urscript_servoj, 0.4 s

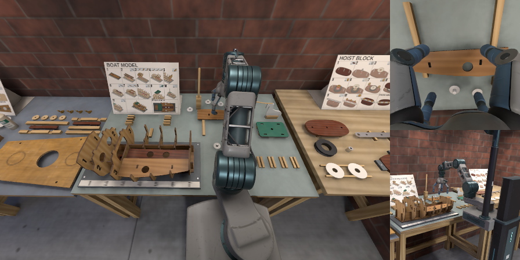R joints -16 21 38 75 0 67 -46, 683 2 55, -1 0 -100, 76 65 -1, 135, tips 0 -77 158, 77 0 158, 0 77 158, -77 0 158. Torso joints 580. Base. Head 0 52. Camera 15 164 665, 62 0 -78, 0 -100 0
servoj([-0.2743, 0.3672, 0.6638, 1.3110, -0.0002, 1.1750, -0.8069])
rq_move(41)
set_thumb([0.000, -0.077, 0.158])
set_index([0.077, 0.000, 0.158])
set_middle([0.000, 0.077, 0.158])
set_ring([-0.077, 0.000, 0.158])
set_torso([0.580])
set_base([0.000, 0.000, 0.0000])
set_head([0.0006, 0.8991])

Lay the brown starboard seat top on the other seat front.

servoj([-0.2794, 0.3733, 0.6976, 1.3493, 0.0022, 1.0991, -0.8088])
set_ring([-0.076, 0.000, 0.158])
set_base([0.000, 0.000, 0.0001])
